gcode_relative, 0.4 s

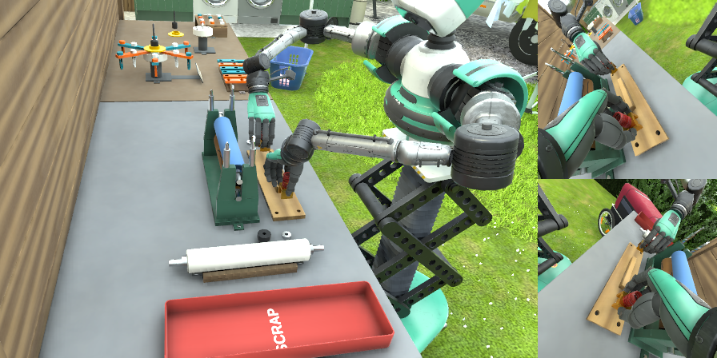R 461 -118 70, 0 2 -100, -1 100 2, 25, tips 16 29 124, 21 69 125, 4 69 125, -13 64 122, -28 66 109. L 457 127 71, 0 -1 -100, -1 100 -1, 25, tips 14 -29 124, 20 -69 125, 4 -69 125, -13 -64 121, -28 -66 109. Base. Camera 741 958 664, -23 -80 -55, -97 22 8

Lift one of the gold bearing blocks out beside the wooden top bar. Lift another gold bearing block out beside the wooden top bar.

T1 G91 G1 X-0.2 Y-1.3 Z-17.1 A0.0 B-0.8 C0.0 S10.5
T2 G91 G1 X-0.5 Y0.8 Z-18.4 A0.0 B0.0 C0.0 S9.9
